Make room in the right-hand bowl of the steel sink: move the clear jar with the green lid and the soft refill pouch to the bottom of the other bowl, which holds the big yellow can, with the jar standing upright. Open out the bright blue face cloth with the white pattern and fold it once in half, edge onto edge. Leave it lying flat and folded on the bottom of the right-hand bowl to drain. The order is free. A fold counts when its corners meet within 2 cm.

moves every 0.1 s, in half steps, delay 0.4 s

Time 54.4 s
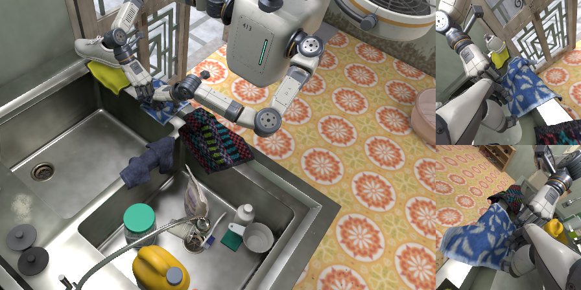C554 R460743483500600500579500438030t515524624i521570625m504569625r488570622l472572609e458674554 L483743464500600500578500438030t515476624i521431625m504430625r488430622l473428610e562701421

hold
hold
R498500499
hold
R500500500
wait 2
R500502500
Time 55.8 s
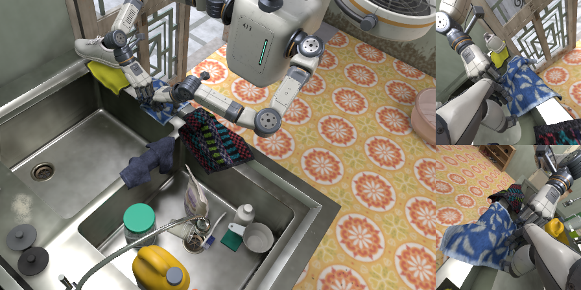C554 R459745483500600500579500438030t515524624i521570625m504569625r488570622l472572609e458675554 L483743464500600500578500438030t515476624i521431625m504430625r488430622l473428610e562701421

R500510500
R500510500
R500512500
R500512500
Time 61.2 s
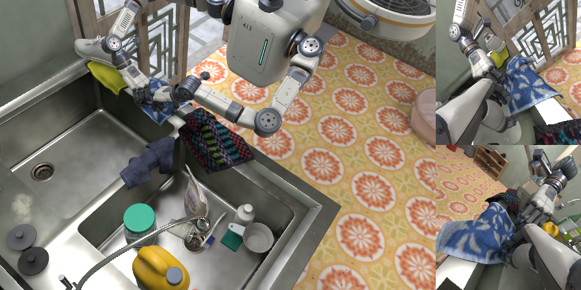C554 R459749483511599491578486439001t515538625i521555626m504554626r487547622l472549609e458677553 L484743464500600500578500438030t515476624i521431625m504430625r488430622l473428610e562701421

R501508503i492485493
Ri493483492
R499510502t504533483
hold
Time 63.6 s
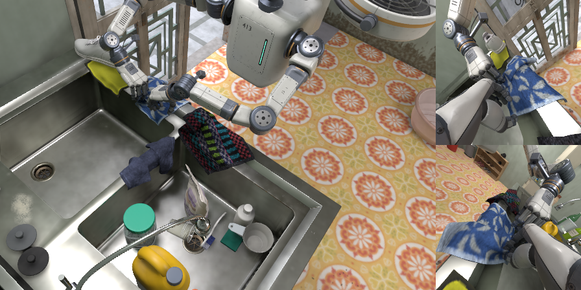C554 R457746485511599492578487439000t514541624i519555626m504553626r487547622l472549609e458676555 L480745467500600500578500438030t515476624i521431625m504430625r488430622l473428610e558701424

L503490503
L507478509
L514470520
L522468532
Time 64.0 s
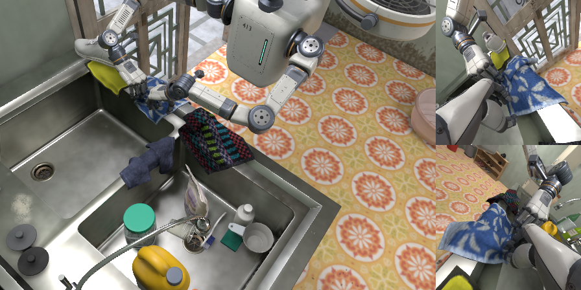C554 R456746486511599492578487439000t514541624i519555626m504553626r487547622l472549609e459676555 L479745468500600500579500439030t515476624i521431625m504430625r488430622l473428610e557701425

L529476543
L532490546
L528498540503502499500
L519500529
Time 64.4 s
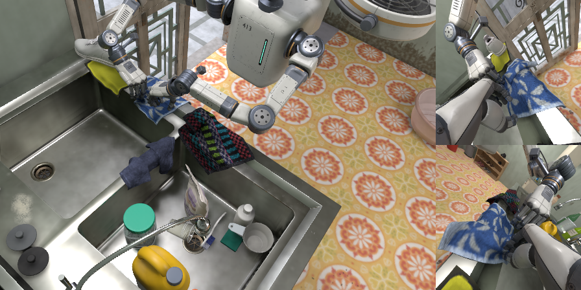C554 R456746486511599492578487439000t514541624i519555626m504553626r487547622l472549609e459676555 L481740471500600500579500439030t515476624i521431625m504430625r488430622l473428610e557700424

hold
L503502503500500500500
hold
hold
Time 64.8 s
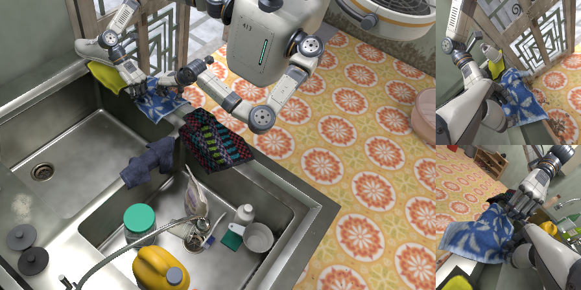C554 R456746486511599492578487439000t514541624i519555626m504553626r487547622l472549609e458676555 L487737480500600501579500438030t515476624i521431625m504430625r488430622l473428610e558701424

hold
L500504500
L500508500
L500512500
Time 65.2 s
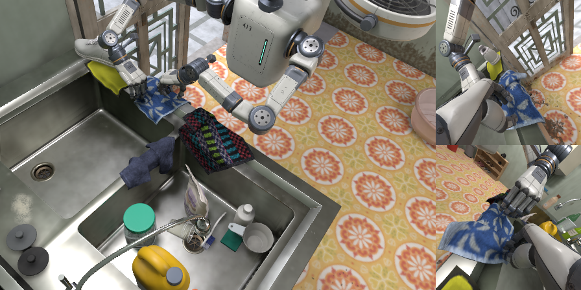C554 R456746486511599492578487439000t514541624i519555626m504553626r487547622l472549609e458676555 L488738481500600501579500438030t515476624i521431625m504430625r488430622l473428610e558701424

L500512500
L500510500
L500510500
L500510500
L500512500
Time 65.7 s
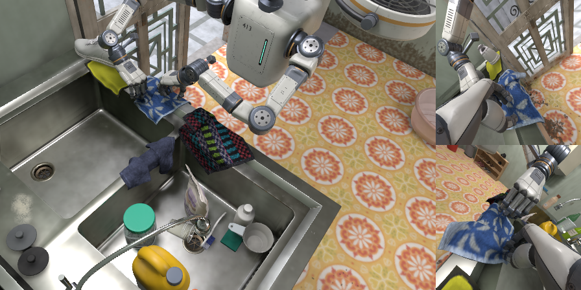C554 R456746486511599492578487439000t514541624i519555626m504553626r487547622l472549609e459676555 L488740481500600501578500438030t515476624i521431625m504430625r488430622l473428610e558702424

L500512500
L500510500
L500510500
L500510500
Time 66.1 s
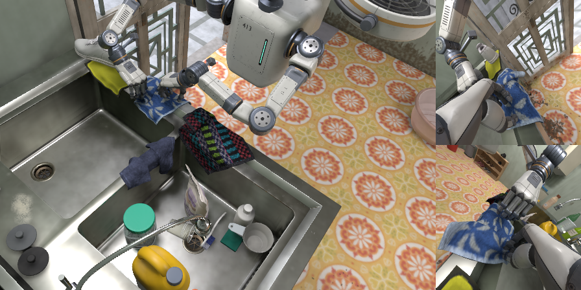C554 R456746486511599492578487439000t514541624i519555626m504553626r487547622l472549609e459676555 L488742481500600501579500438030t515476624i521431625m504430625r488430622l473428610e559703425

hold
hold
hold
L500504500
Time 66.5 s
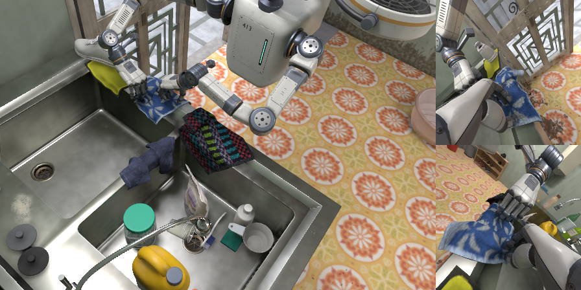C554 R456746486511599492578487439000t514541624i519555626m504553626r487547622l472549609e459676555 L488744481500600501578500438030t515476624i521431625m504430625r488430622l473428610e559704425

L500508500
L500512500
L500500500t500499500i500499500
hold
hold
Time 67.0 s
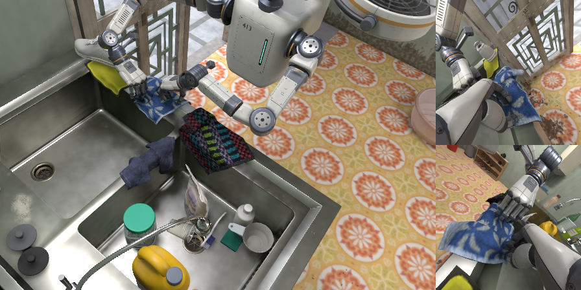C554 R456746486511599492578487439000t514541624i519555626m504553626r487547622l472549609e458676555 L488745481500600501578501438030t515476624i521431625m504430625r488430622l473428610e560705425

hold
hold
hold
R497500501
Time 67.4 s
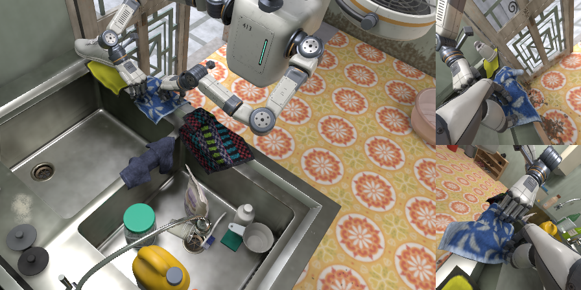C554 R456746486511599492578487439000t514541624i519555626m504553626r487547622l472549609e459676555 L488745481500600500578500438030t515476624i521431625m504431625r488430622l473428610e559705425

R497498503 L504502501
R493498506 L507502505
R491498507 L511502506
R488498508 L514502507
R488496508 L516502508t500501500
R490496509 L514502509
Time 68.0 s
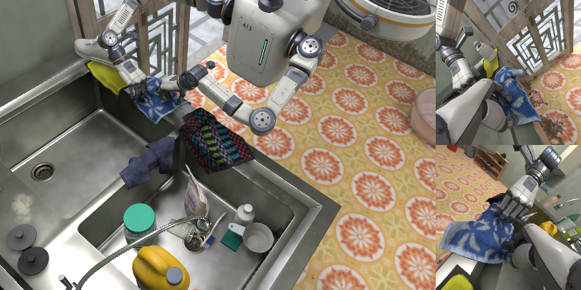C554 R456746486511599492578486439000t514541624i519555626m504553626r487547622l472549609e459676555 L488745481500600501579501438030t515475624i521431625m504430625r488430622l473428610e560705425

R491498507 L514502509
R492498505 L512502507
L507502505
R497500501 Lm500501501
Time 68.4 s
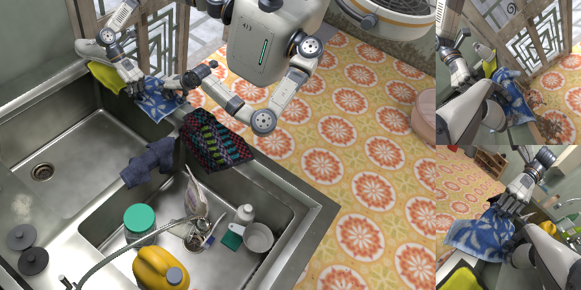C554 R453745488511599492578486439000t514541624i519555626m504553626r487547622l472549609e459676555 L491745483500600500579501438030t515475624i521431625m504430625r488430622l473428610e561706425

Li501500501
hold
hold
Lm499500500
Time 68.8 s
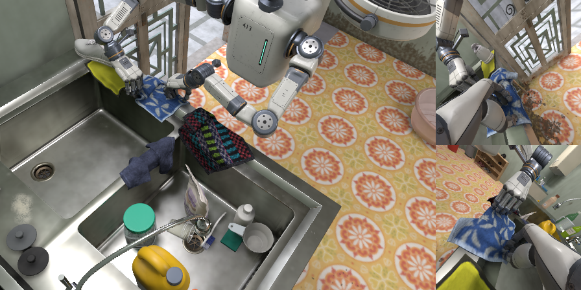C554 R452745489511599491578486439000t514541624i519555626m504553626r487547622l472549609e459676556 L493745484500600501579501438030t515476624i521431625m504430625r488430622l473428610e562706425

Lt500502501i500498500m499498500r500499500
L501494498
L499486497498500499500t500502500i499498499m500498500
L489480489
L479476482
L466484466t500499500
